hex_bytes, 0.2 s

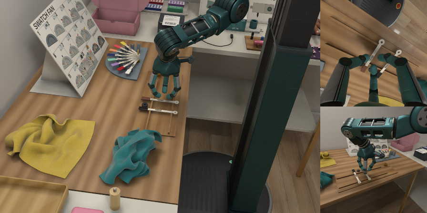R 60 713 1036, -1 100 0, -12 0 -99, 23, tips 0 -20 153, 18 10 152, -17 10 153. Base. Camera 766, 4 60 80, 100 -7 0

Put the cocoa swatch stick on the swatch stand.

80381083A800800800D76800800800800800800800800800800800800
